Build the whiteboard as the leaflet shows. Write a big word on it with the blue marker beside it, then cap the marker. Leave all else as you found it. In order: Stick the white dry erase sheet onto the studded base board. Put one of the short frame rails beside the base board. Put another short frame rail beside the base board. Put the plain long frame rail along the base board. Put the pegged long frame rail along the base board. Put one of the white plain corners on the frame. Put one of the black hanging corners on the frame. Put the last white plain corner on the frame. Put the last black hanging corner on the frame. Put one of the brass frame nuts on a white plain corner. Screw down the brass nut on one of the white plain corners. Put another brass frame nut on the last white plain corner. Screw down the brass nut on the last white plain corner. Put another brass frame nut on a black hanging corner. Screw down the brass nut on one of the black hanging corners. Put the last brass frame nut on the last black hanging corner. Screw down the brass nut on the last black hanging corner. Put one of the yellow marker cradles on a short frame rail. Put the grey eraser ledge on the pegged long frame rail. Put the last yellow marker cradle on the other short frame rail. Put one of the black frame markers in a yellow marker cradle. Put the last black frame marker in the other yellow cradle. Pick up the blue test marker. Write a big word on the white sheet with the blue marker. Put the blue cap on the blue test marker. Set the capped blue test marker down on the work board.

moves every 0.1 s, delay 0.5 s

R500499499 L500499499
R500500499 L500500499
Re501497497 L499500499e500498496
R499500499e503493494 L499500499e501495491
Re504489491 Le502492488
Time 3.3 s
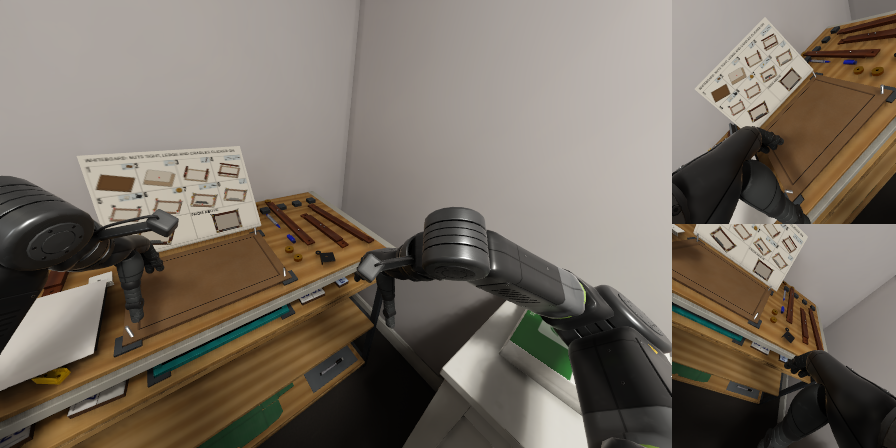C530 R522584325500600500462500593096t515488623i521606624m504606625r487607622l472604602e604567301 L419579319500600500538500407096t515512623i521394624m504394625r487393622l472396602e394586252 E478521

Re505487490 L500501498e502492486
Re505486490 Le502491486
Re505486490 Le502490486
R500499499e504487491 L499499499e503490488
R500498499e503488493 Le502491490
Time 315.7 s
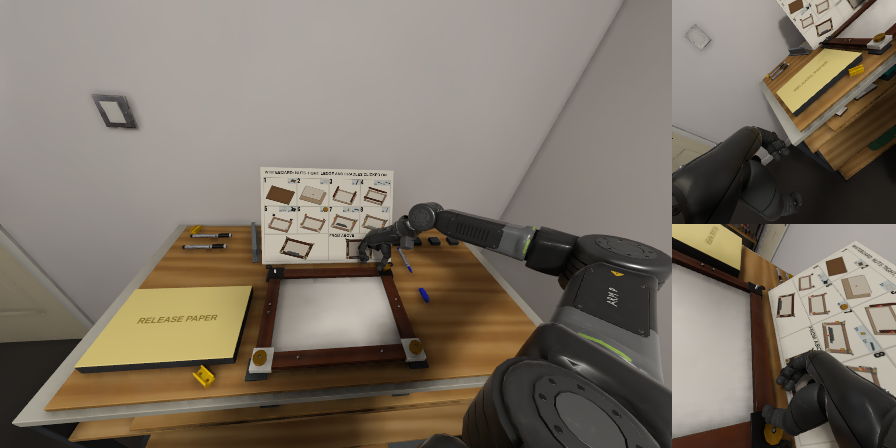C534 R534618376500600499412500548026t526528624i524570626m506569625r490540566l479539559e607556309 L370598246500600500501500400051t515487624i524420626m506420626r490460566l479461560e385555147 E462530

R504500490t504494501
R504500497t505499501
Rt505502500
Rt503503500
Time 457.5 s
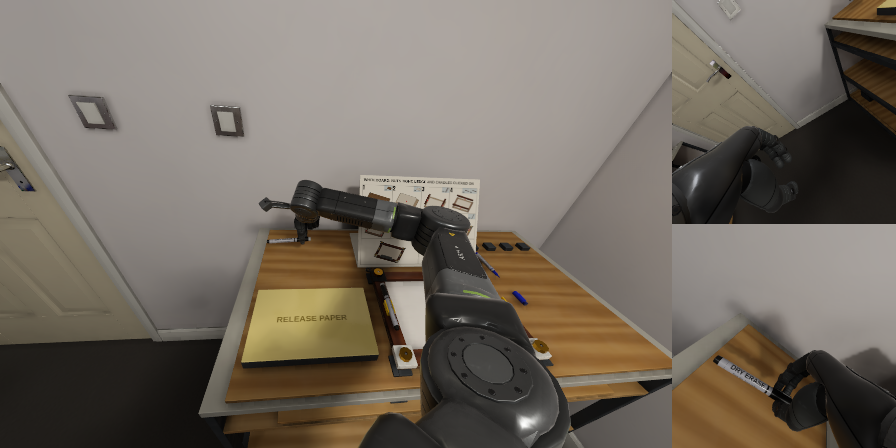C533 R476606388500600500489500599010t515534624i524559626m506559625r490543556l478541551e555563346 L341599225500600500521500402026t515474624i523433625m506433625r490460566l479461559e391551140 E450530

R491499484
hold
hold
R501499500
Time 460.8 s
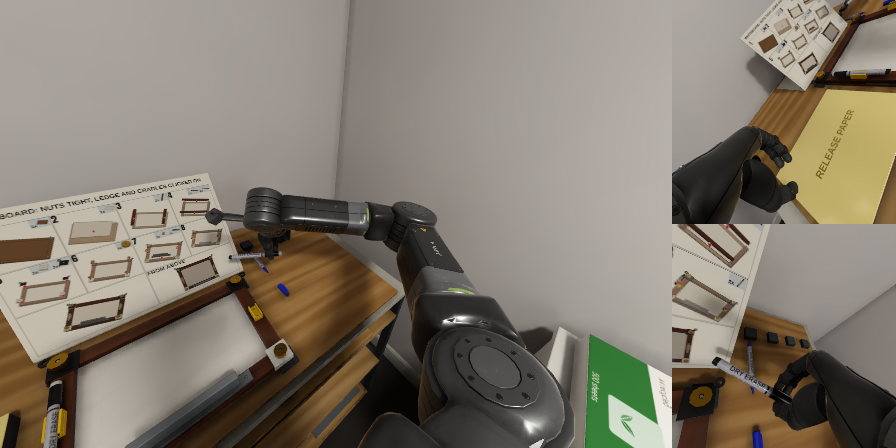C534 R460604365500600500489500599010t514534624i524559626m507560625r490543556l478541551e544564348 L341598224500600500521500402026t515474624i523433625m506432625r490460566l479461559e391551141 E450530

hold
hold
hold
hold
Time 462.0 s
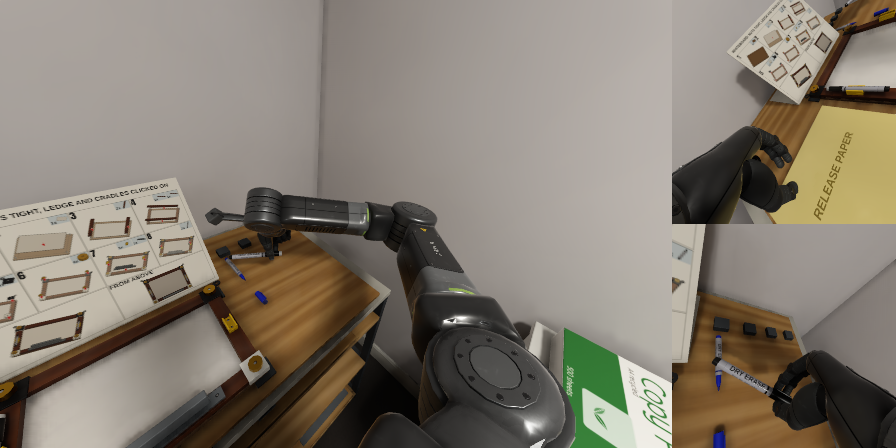C534 R463603366500600500491500600010t514534624i524559626m507560625r490543556l478541551e544564347 L341599227500600500520500402026t515474624i523433625m506432625r490460566l479461559e390551142 E451530

E571500
hold
hold
hold
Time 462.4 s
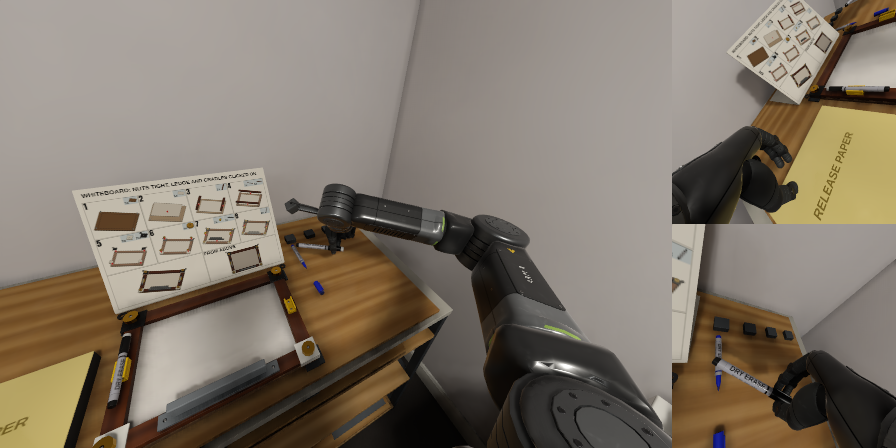C535 R511603369500600500524500597010t514534624i524559626m506560625r490543556l478541551e582564325 L351598279500600500486500401026t515474624i523433625m506432625r490460566l479461559e369551182 E470530

hold
hold
hold
hold
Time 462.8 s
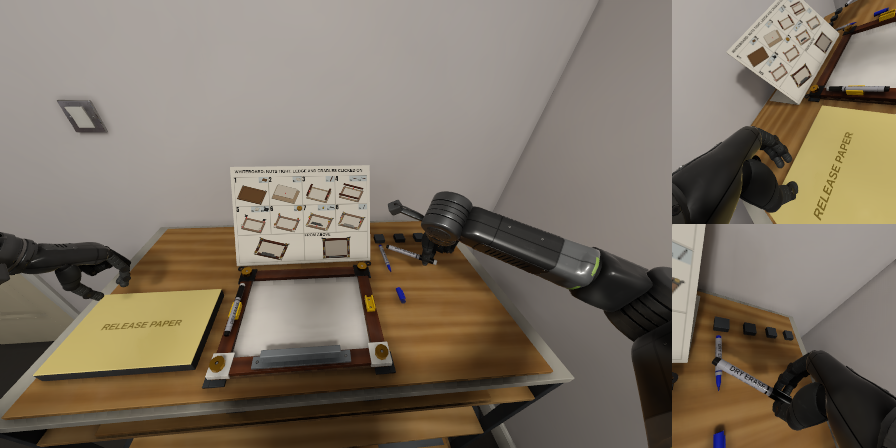C536 R563602355500600500558500582010t514534624i524559626m507560625r490543556l478541551e612563288 L380598328500600500451500413026t515474624i523433625m506432625r490460566l479461559e362550231 E492530

R499499499500497500500
R497499498500494500500
R494499497501490500500t502509497i500496499
R491499496501486501500
R490499496501482501500
R489499496500481500500
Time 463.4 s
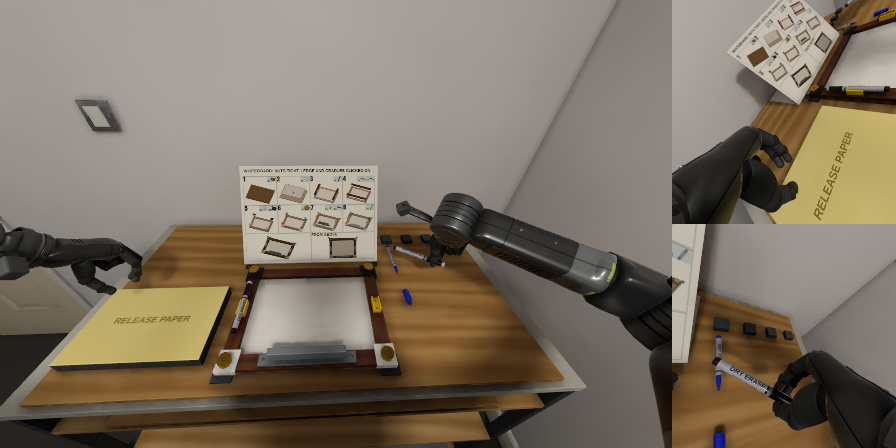C536 R564602354500600500557500582010t514534624i524559626m507560625r490543556l478541551e613563287 L381598329500600500451500413026t515474624i523433625m506432625r490460566l479461559e362550232 E492530

R489499496501481500500
R488499496501481501500
R489499496500481501500
R489499496500481501500
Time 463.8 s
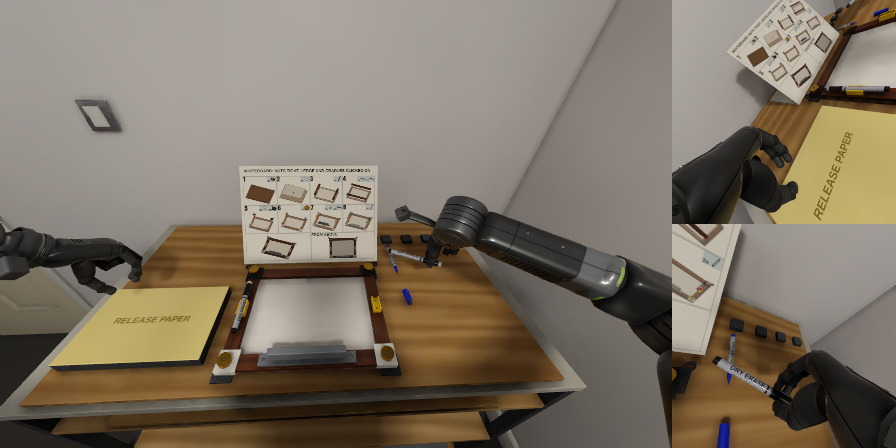C536 R561602353500600500544500590010t515534624i524559626m507560625r490543556l478541551e614563285 L381598329500600500451500413026t515474624i523433625m506432625r490460566l479461559e362550232 E492530

R489499495501480501500
R489499496501481501500
R489498496501481501500
R489498496500481501500e503496497
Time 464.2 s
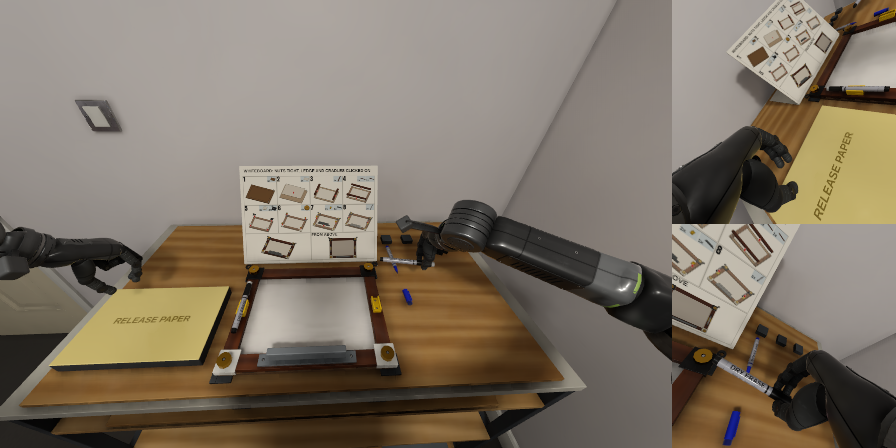C536 R555602352499600501514499599010t515534624i524559626m507560625r490543556l478541551e617563282 L381598329500600500451500413026t515474624i523433625m506432625r490460566l479461559e362550232 E492530

R489499496500481501500
R488499496501481501500
R488499496501481501500
R489499496500481501500
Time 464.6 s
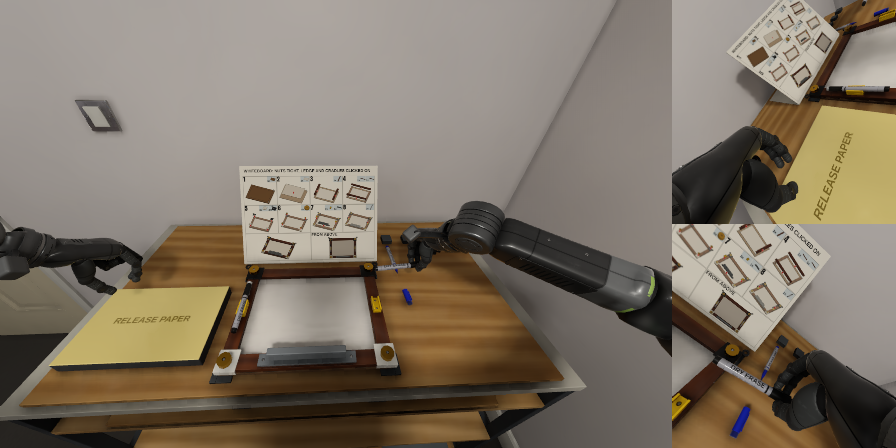C536 R550602350498600501486498599010t515534624i524559626m507560625r490543556l478541551e619564280 L381598329500600500451500413026t515474624i523433625m506432625r490460566l479461559e362550232 E492530

R489499496500480501500
R489499496500480501500
R488499496500481501500
R488499496500481501500
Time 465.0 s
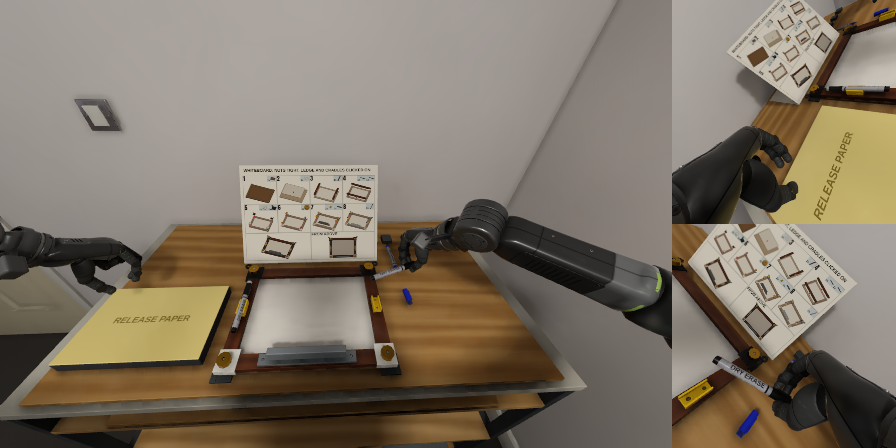C536 R545602349497600501459498591010t515534624i524559626m507560625r490543556l478541551e619563279 L381597329500600500451500413026t515474624i523433625m506432625r490460566l479461559e362550232 E492530

R489499496500481501500
R489499496500481501500
R489499495500481501500
R489499496500481501500e492501509
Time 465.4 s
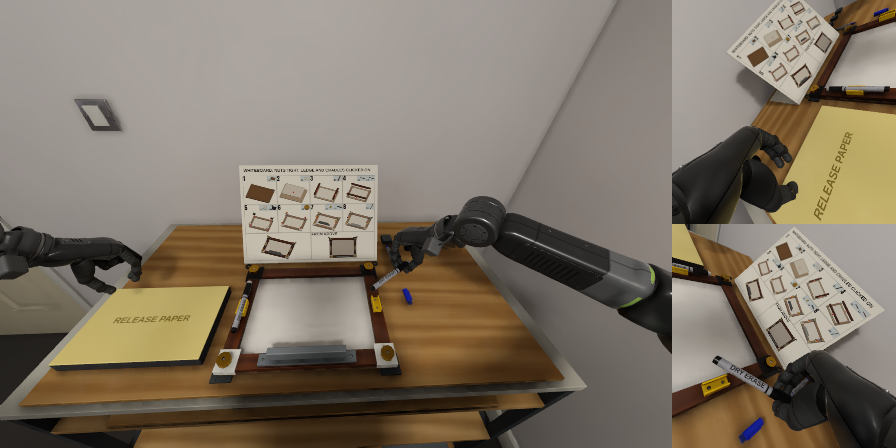C536 R541602348496600500438498579010t515534624i524559626m507560625r490543556l478541551e619563280 L381597329500600500451500413026t515474624i523433625m506432625r490460566l479461559e362550232 E492530

R489499496500481501500e490500511
R489499496500481500500
R488499496500480500500
R488499496500481501500
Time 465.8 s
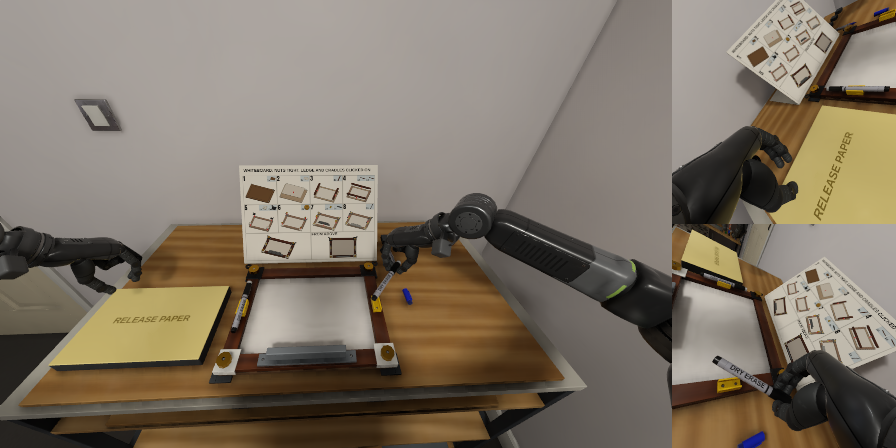C536 R535602346495600499417497556010t515534624i524559626m507560625r490543556l478541551e616565283 L381597329500600500451500413026t515474624i523433625m506432625r490460566l479461559e362550232 E492530

R489502496500481501500
R489507496499481500500
R490515496499483500500
R491521497500485500500
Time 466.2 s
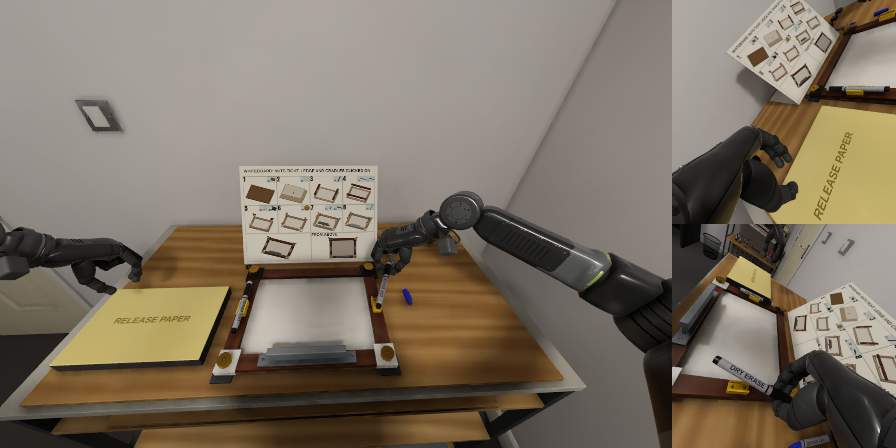C536 R530602345495600497405496531010t515534624i524559626m507560625r490543556l478541551e611566288 L381598329500600500451500413026t515474624i523433625m506432625r490460566l479461559e362550232 E492530

R494522498500490500500
R497517498500494500500
R500511498
R501505499
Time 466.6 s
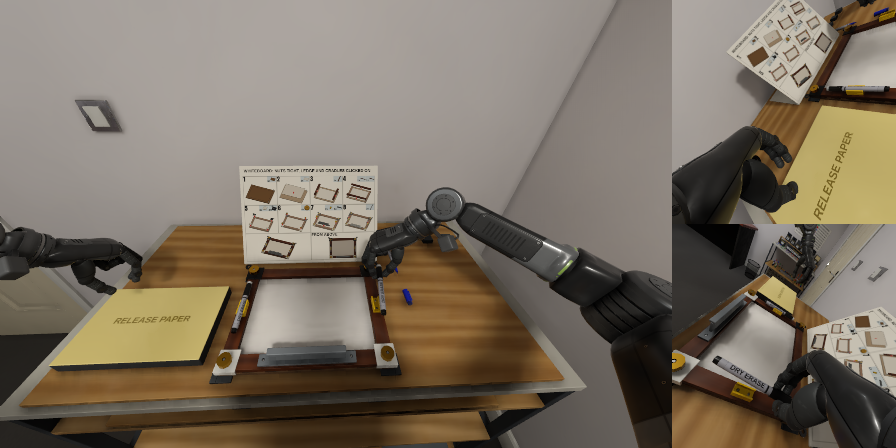C536 R525605344495600495400496507010t515534624i524559626m507560625r490543556l478541551e606568292 L381598329500600500451500413026t515474624i523433625m506432625r490460566l479461559e362550232 E492530

hold
hold
hold
hold
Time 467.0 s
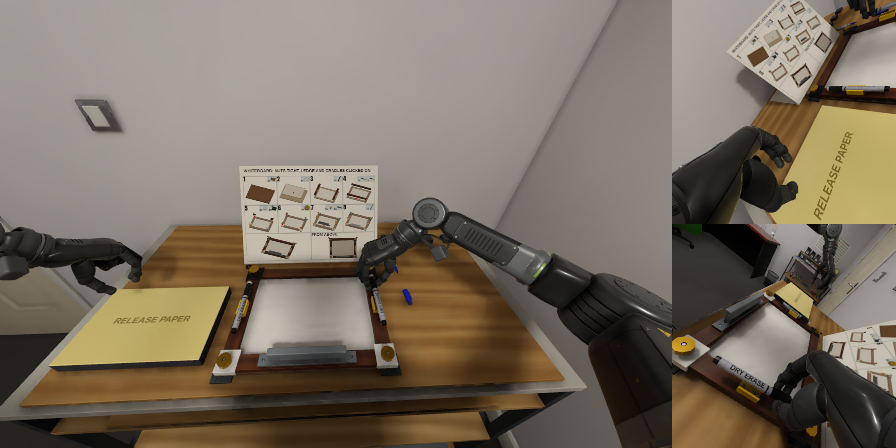C536 R523613343496600494400496494010t515534624i524559626m507560625r490543556l478541551e602573295 L381598329500600500451500413026t515474624i523433625m506432625r490460566l479461559e362550232 E492530

R501499499
R502499499
hold
R502499499
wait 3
R501500499
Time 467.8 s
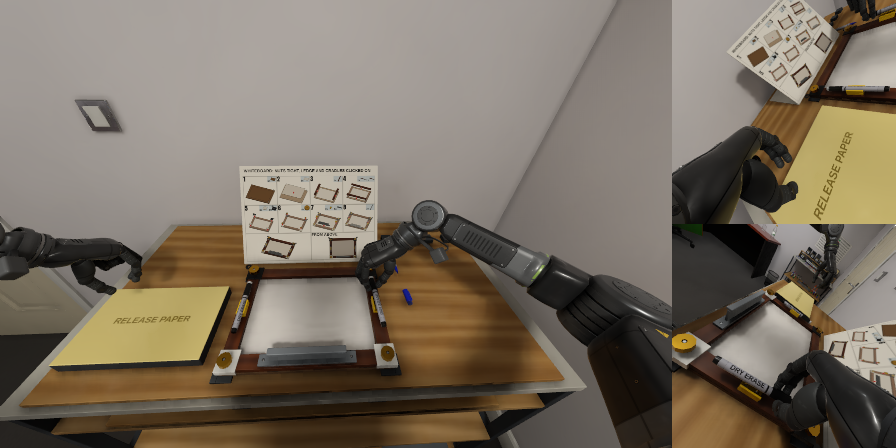C536 R523614343496600495400496494010t515534624i524559626m507560625r490543556l478541551e602573295 L381598329500600500451500413026t515474624i523433625m506432625r490460566l479461559e362550232 E492530

R501501499500501501500
R501502500499502501500
R501503500499503500500
R501504500
R501504499
R501504499
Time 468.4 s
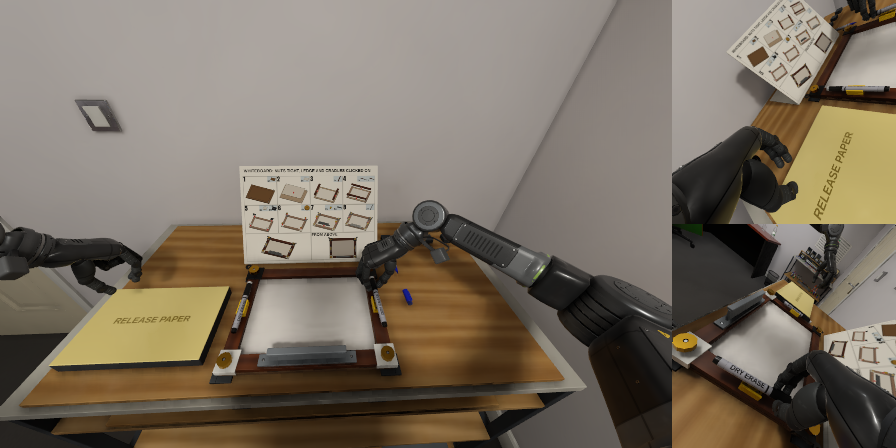C536 R524614343496600495400496494010t515534624i524559626m507560625r490543556l478541551e602573294 L381598329500600500451500413026t515474624i523433625m506432625r490460566l479461559e362550232 E492530

R501504499
R501503499
R501502499e501498500
hold
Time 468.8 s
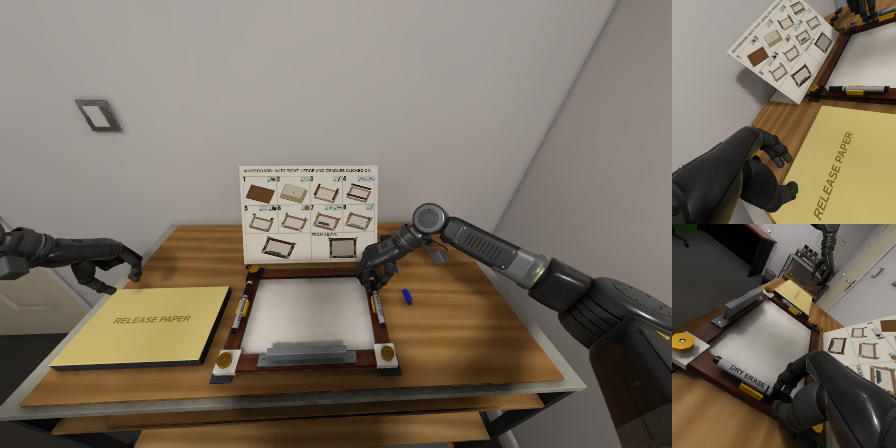C536 R524616343496600494400495497010t515534624i524559626m507560625r490543556l478541551e602574294 L381598329500600500451500413026t515474624i523433625m506432625r490460566l479461559e362550232 E492530

hold
hold
Rt500506498m500498499
Rt500502500i500499500m500499500
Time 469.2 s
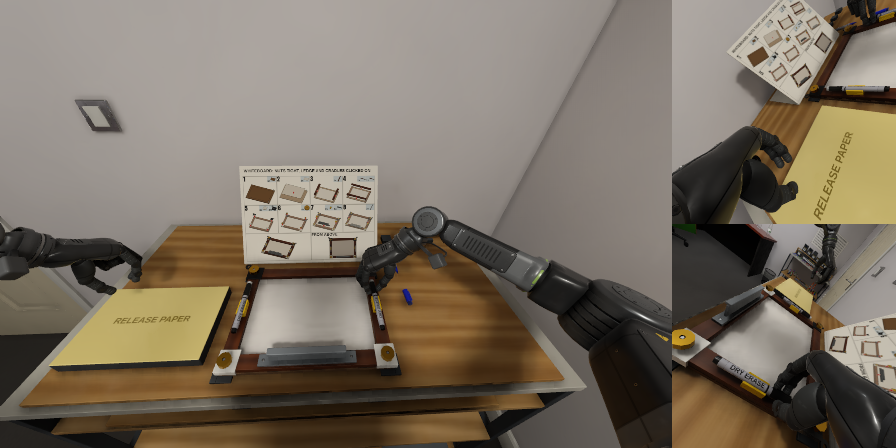C536 R524618343496600494400495497010t515534624i524559626m507560625r490543556l478541551e602575294 L381598329500600500451500413026t515474624i523433625m506432625r490460566l479461559e362550232 E492530

Rt500499500i500501500m500501500
Rt500499500i500502500m500501500
Rt500498500i500502500m500502500
Rt500498500i500503500m500503500
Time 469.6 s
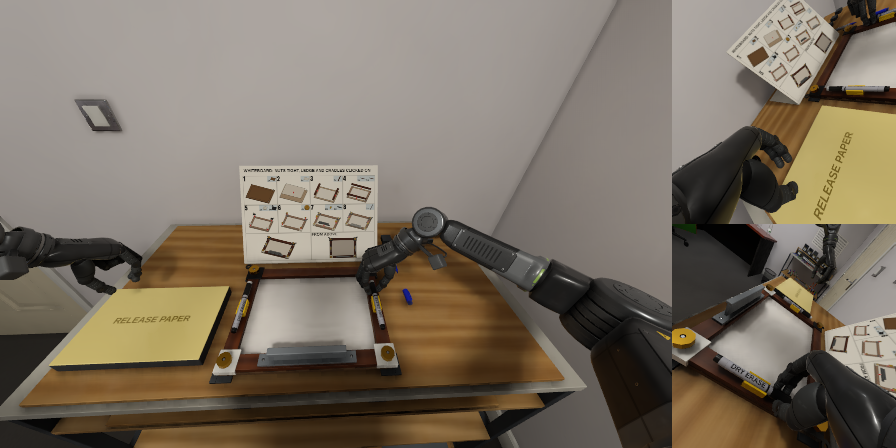C536 R524618343496600494400495497010t515534624i524559626m507560625r490543556l478541551e603574294 L381597329500600500451500413026t515474624i523433625m506432625r490460566l479461559e362550232 E492530

Rt500495500i500507500m500505500r500499501l500499501
Ri500505500r500499502l501498503
Ri499503500r500498506l501498505
Rr500499504
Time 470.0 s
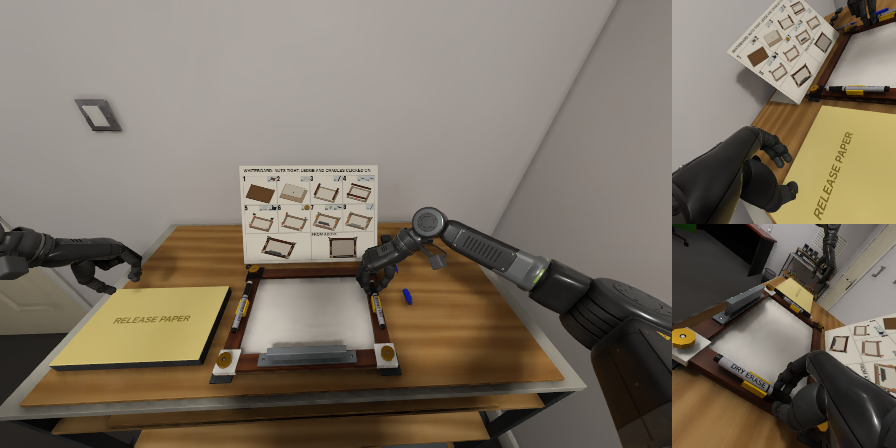C536 R524618343496600494400495497013t515532624i524561626m507561625r490543556l478541551e603574294 L381597329500600500451500413026t515474624i523433625m506432625r490460566l479461559e362550232 E492530

R501498500r500498504
R501494500r500498503l500500502
R501489500r500499503
R504480504l500500502
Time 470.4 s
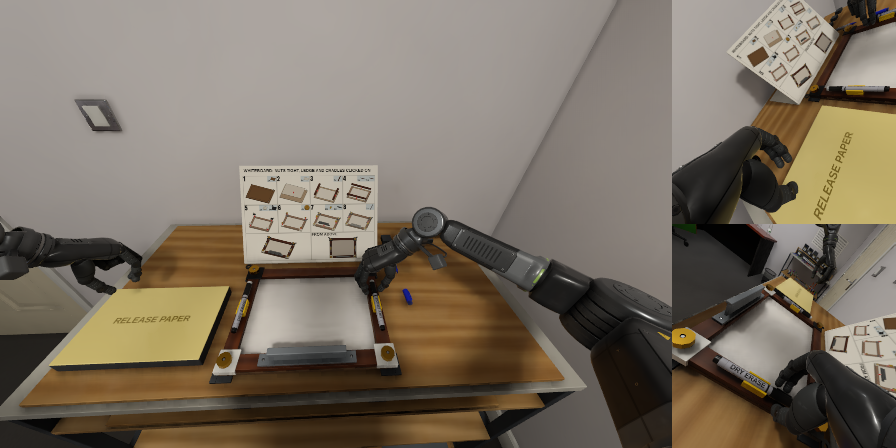C536 R524618343496600494400495497023t515528624i524566626m507566625r490542557l478540553e603574294 L381597329500600500451500413026t515474624i523433625m506432625r490460566l479461559e362550232 E492530

R508472509501500500500t500501500r500500502
R513470518r500500502l500500502
R519473526501499499500i500499500
R524482535502498498500r500501501
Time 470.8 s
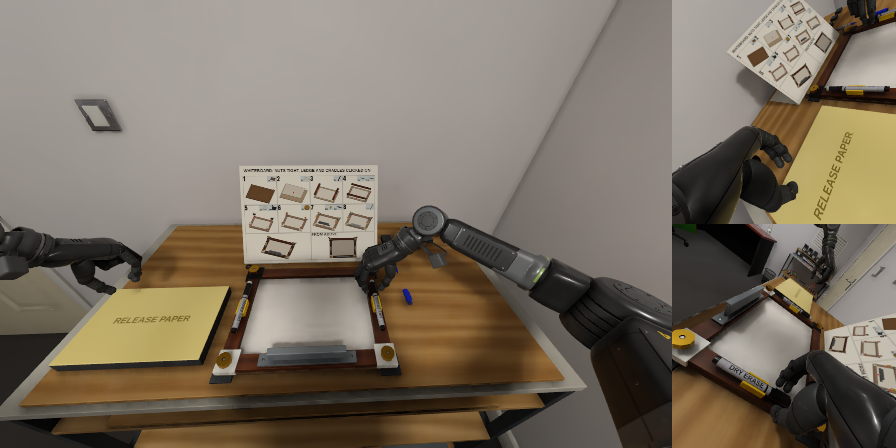C536 R524617343496600494400495497024t515527624i524567626m507566625r490539563l479539557e603573294 L381597329500600500451500413026t515474624i523433625m506432625r490460566l479461559e362550232 E492530

R527491539503498498500
R528504539503498498500l501500500
R527513537503498498500e478495514
R523523531e477499513
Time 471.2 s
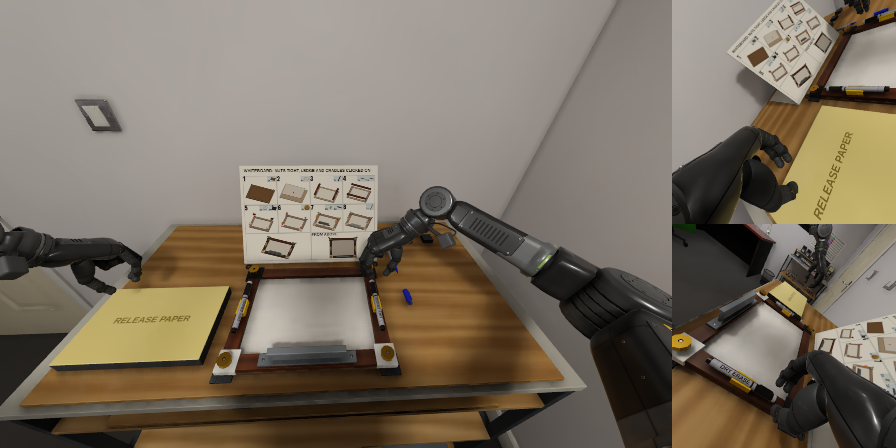C536 R529605350496600495400496497023t515528624i524566626m507566625r490539566l478539559e601569297 L381597329500600500451500413026t515474624i523433625m506432625r490460566l479461559e362550232 E492530

R518527524502499499500
R512525515
R507517508501499499500
R503509503
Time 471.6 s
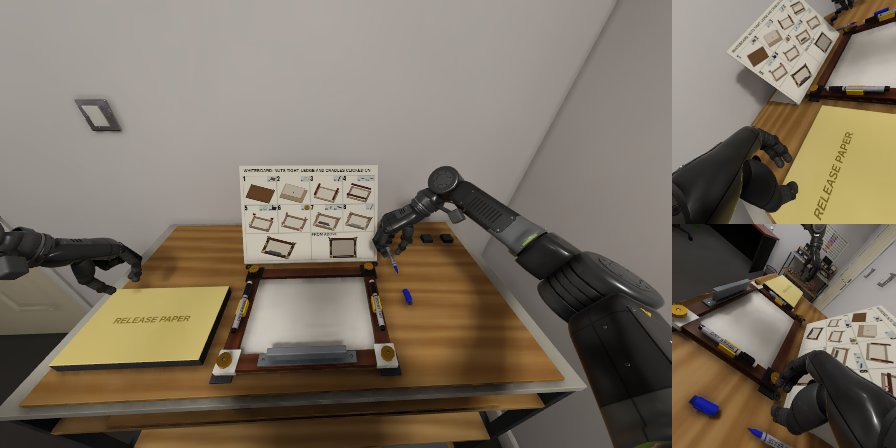C536 R538604365498600498400498494023t515528624i524566626m507566625r490540566l479539559e595567301 L381597329500600500451500413026t515474624i523433625m506432625r490460566l479461559e362550232 E492530

R501505500
hold
hold
hold
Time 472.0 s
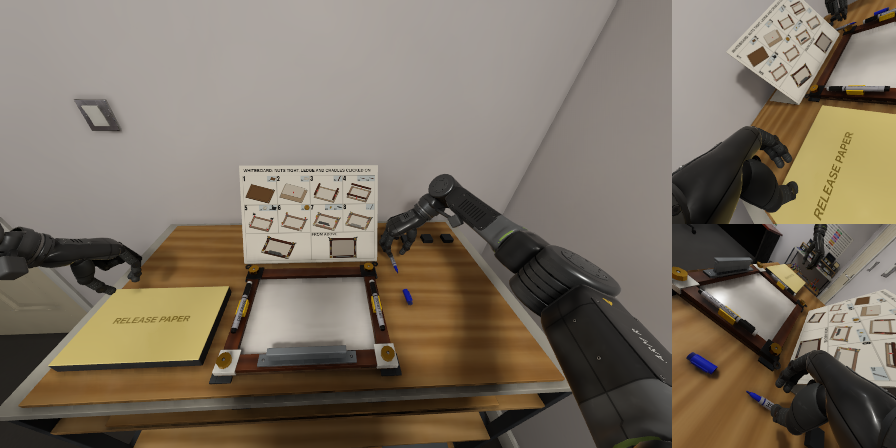C536 R545615374499600499400499492023t515528624i524566626m507566625r490540566l479539559e586567305 L381597329500600500451500413026t515474624i523433625m506432625r490460566l479461559e362550232 E492530

R501502499
R501506499
R501511499501499500500
R501513499
R501512499
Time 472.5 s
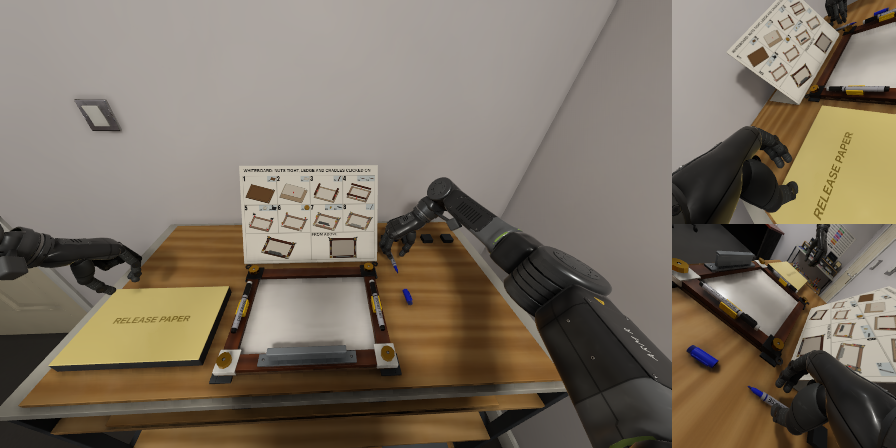C536 R545617375500600500400500492023t515528624i524566626m507566625r490540566l479539559e585568306 L381597329500600500451500413026t515474624i523433625m506432625r490460566l479461559e362550232 E492530

R500510499
R501507499
R501504499
hold
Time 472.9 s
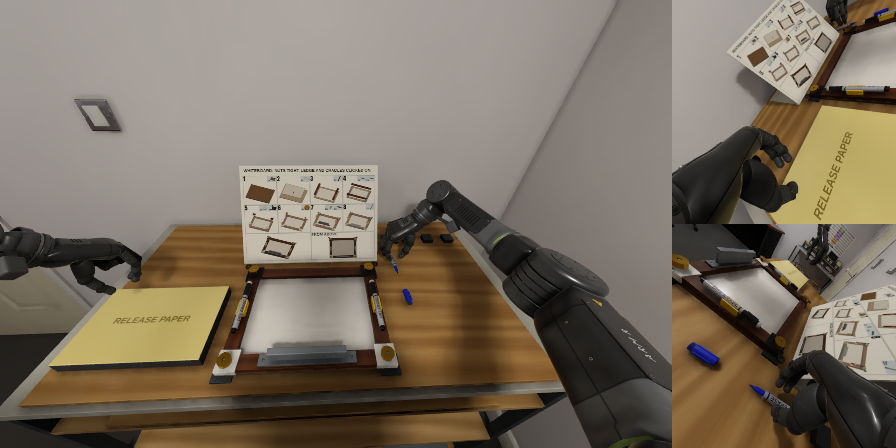C536 R545619375500600500400500491023t515528624i524566626m507566625r490540566l479539559e584570306 L381597329500600500451500413026t515474624i523433625m506432625r490460566l479461559e362550232 E492530

R501501499
Rt500503500i500496500m500497500
Rt500505500i500494500m500494500
Ri500493500
